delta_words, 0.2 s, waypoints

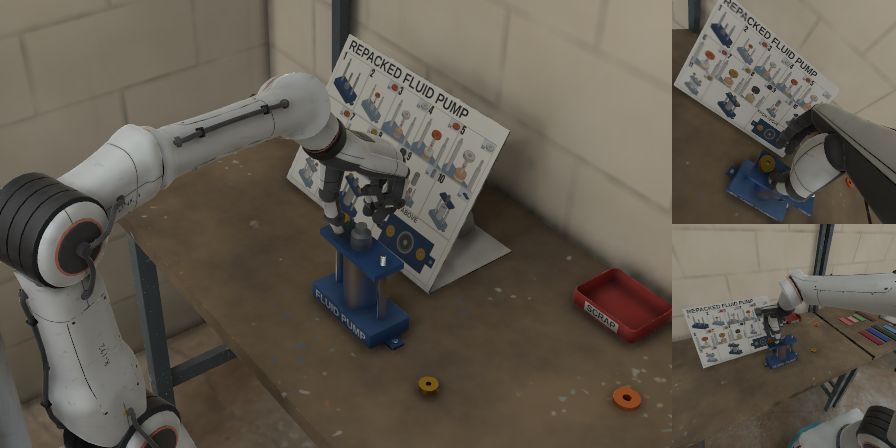R 34 939 1260, -1 100 1, 80 0 60, 45, tips 21 33 177, 34 99 178, 9 98 178, -14 57 94, -31 56 84. Base. Camera 1104, 0 60 80, 100 0 0

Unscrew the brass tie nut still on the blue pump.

R left 20 tipaway 0 close 2t500502500i500499500m500499500r500500500l500500500 B500500500
